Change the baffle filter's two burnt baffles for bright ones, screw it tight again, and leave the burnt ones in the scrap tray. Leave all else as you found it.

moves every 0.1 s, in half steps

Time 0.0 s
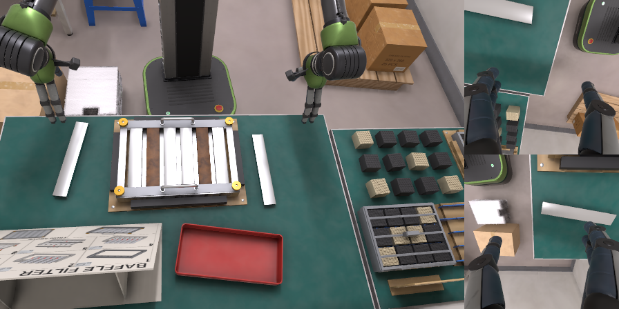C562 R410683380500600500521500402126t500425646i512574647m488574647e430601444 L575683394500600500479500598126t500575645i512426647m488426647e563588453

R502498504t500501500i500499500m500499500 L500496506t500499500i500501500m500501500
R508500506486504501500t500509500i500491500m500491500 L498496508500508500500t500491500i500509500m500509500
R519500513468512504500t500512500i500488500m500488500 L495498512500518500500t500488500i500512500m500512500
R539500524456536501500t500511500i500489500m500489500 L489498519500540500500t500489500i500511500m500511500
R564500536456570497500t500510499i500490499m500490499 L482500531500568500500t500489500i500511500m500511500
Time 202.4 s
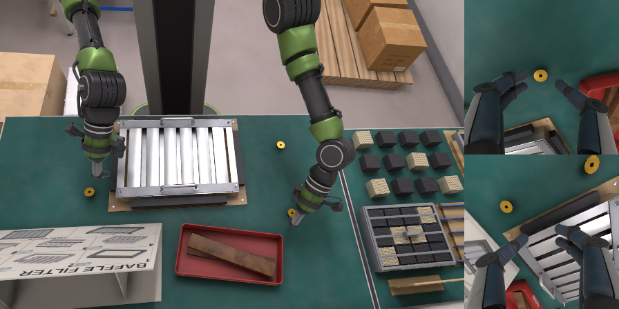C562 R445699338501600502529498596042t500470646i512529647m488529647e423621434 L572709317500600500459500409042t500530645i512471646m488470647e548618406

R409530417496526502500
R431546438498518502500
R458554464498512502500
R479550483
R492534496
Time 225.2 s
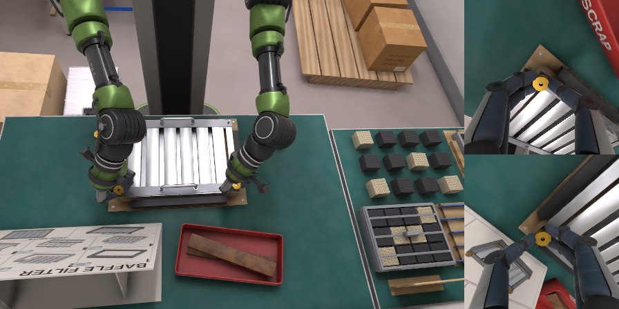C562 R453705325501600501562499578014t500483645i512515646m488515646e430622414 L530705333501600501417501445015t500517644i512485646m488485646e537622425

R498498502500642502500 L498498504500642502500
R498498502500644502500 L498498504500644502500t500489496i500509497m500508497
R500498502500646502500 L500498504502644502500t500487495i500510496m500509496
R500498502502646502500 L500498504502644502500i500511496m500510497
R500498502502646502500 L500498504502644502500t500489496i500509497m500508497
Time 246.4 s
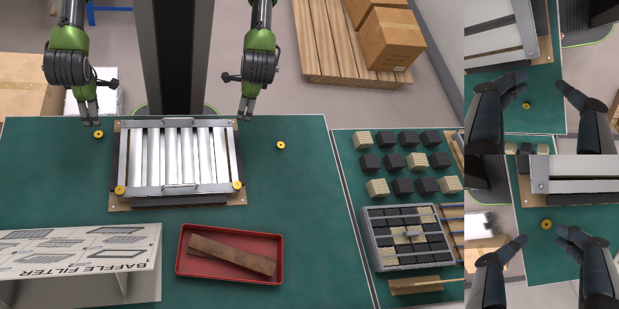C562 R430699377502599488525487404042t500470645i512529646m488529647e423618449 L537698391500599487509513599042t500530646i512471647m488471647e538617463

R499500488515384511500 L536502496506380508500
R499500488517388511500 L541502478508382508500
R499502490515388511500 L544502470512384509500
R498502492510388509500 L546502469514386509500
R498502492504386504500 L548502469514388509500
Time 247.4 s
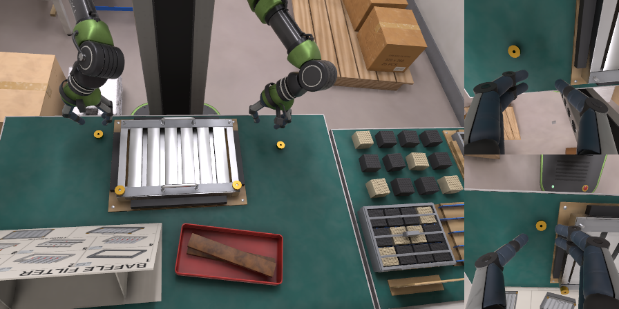C562 R430699373500600501598499522042t500470645i512529646m488529647e413616452 L553699382500600501400500510042t500530646i512471647m488471647e524620449

R498502492498386500500 L546502471498384500500
R498504492496388500500 L546500471498384500500
R498516494496402500500 L544502470498386500500
R498534496496424500500 L544504470500390500500
R498548498496452500500 L538516474500404500500
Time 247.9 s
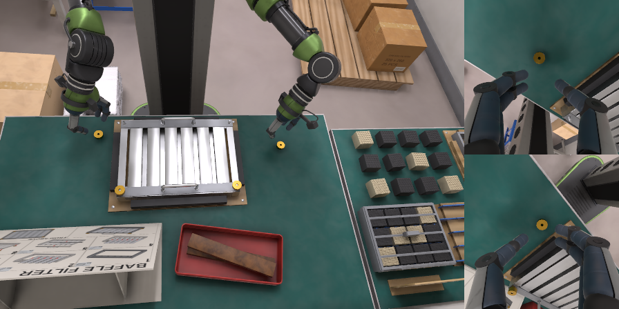C562 R429702371499600501551500586042t500470645i512529646m488529647e413612461 L563700376499600501430500429042t500530646i512471647m488471647e521619449

R500552500498474500500 L529536482498426498500
R500540498 L519550487498450498500
R500524498 L508552494
R500510500 L504540498
hold
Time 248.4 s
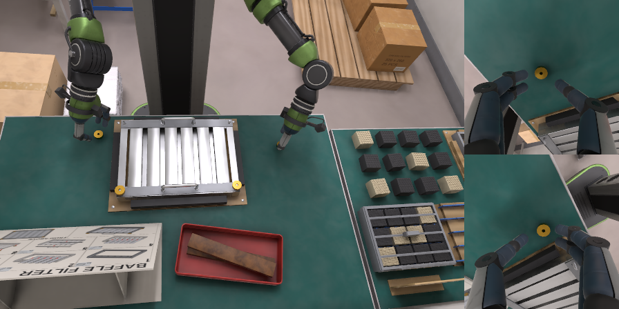C562 R429709371499600500540500592042t500470645i512529646m488529647e415613460 L567708373499600500459500409042t500530646i512471647m488471647e522619448

L500510502
hold
hold
hold
R500508500 L500508498
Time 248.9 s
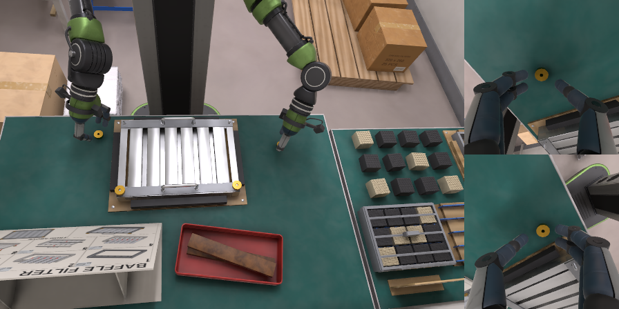C562 R429709371499600500540500591042t500470645i512529646m488529647e415613460 L567709373500600500459500409042t500530646i512471647m488471647e522619448

R502516500500500498500 L500518498
R502530500 L500530498
R502538502 L500538498
R500536502 L502536500
R500528500t500504500i500496500m500495500 L500526500t500496500i500504500m500504500
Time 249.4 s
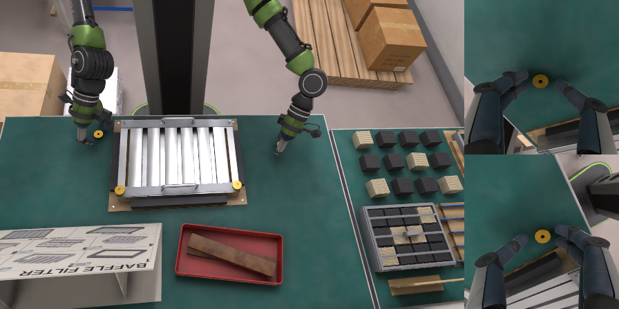C562 R430715371500600500540500591042t500470645i512529646m488529647e416614458 L568716372500600500459500409042t500530646i512471647m488471647e524620446

Rt500505500m500494500 L500516500t500495500i500505500m500505500
Rt500505500i500496500 L500506500t500495500i500505500m500505500
Rt500505500i500496500m500494500 Lt500495500i500505500m500505500
Rt500505500i500496500 Lt500494500i500505500m500505500
Rt500505500i500496500 Li500505500m500505500
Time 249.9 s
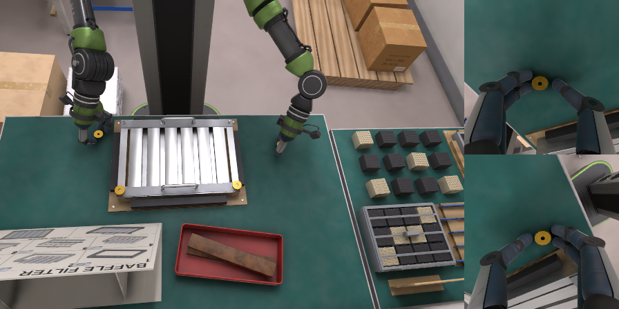C562 R430716371501600500540500591029t500477645i512523646m488525647e417615457 L568716372500600499459499409030t500525646i512478647m488478647e525620445

Rt500505500i500496500m500493499 Lt500494500i500505500m500505500
Rt500505500i500496500 Lt500494499i500505500m500505500
Rt500505500i500496500 Lt500493499i500505500m500505500
Rt500505500i500496500m500494499 Lt500493499i500505500m500505500
Rt500505500i500496500m500495500 Li500505500m500505500
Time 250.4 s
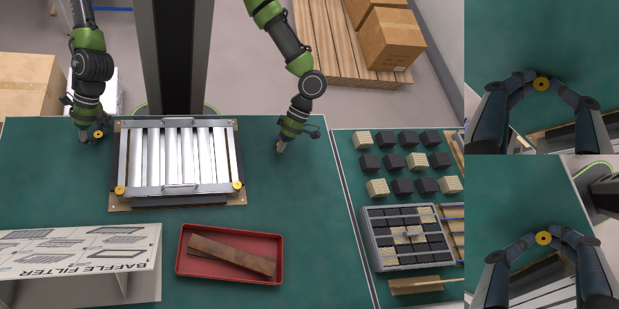C562 R429716370500600500540500591019t500483646i512518647m488519646e417615457 L568716372500600500459500409019t500519646i512484647m488483647e524620445

Rt500501500i500501500 Lt500498500i500505500m500505500
Rt500504498i500498499m500499499 Lt500498499i500502499m500502499
Rt500509496i500495498m500496498 Lt500492497i500505498m500505498
Rt500514494i500491497m500492497 Lt500487495i500508496m500508496
Ri500490497m500491497 Lt500486495i500509497m500509497
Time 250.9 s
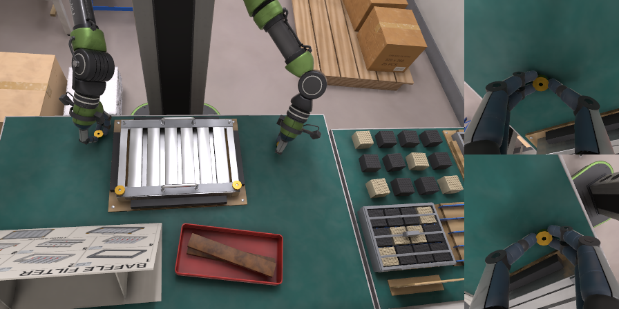C562 R430717371500600500540500591015t500485644i512518646m488517646e417615457 L568717372500600500459500409015t500517645i512485646m488485646e524620445

Li500510497m500510497
R500500502m500491497 L498498502t500489496i500510497m500510497
R500496502 L498492502
R500488502 L500474502
R500476500 L500452500
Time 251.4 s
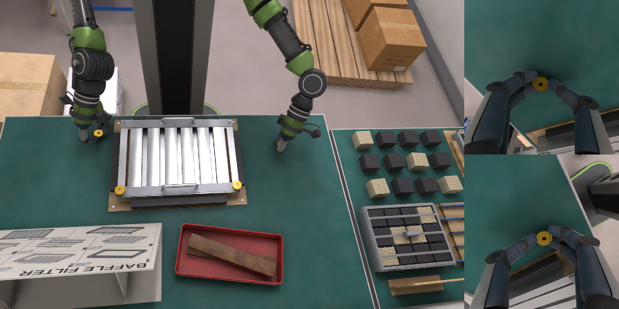C562 R430716371500600500540500591015t500485644i512518646m488517646e416614457 L568714372500600500459500409015t500517645i512485647m488485647e524620446

R500458500 L498428502
R500444500 L494416504
R502434502 L480424507502502500500
R504432502500498500500 L457444512504506502500
R514440505500490500500 L433468518512508507500
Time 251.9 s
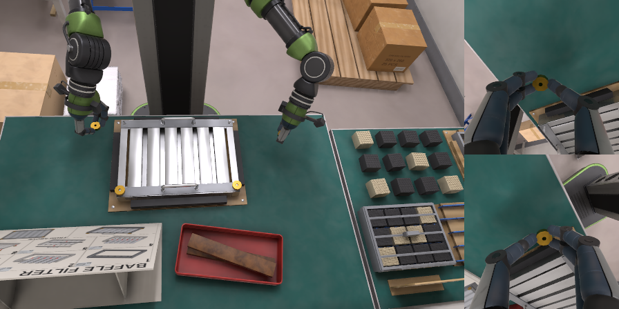C562 R430704371500600500540500592015t500485644i512518646m488517646e415612462 L563701374500600501457501410015t500517645i512485647m488485647e520618452

R528454508500480500500 L412484525519510511500
R545470515500468500500 L400492526525512513500
R561482518500458500500 L392496530522514509500
R569492522500452500500 L390498530500514498500
R571496524500452498500t500510497 L388498534476514491500
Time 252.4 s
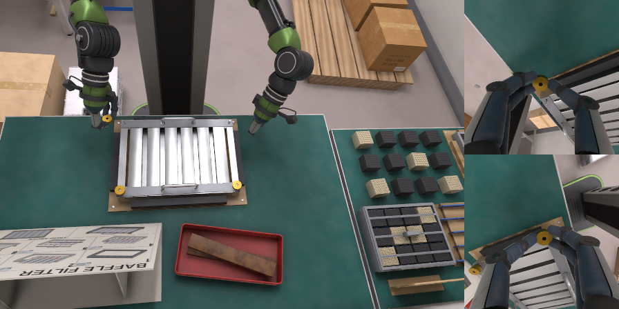C562 R440699374500600500516500599015t500485644i512518646m488517646e406610462 L543699379497599512449508414015t500517645i512485647m488485647e524616462

R559500521500460498500 L392498538471514490500
R545502517500470498500 L400496536478512495500
R529504510500482500500 L422500528488510499500
R516508503502490500500 L445504517
R508508498 L470510506498504502500
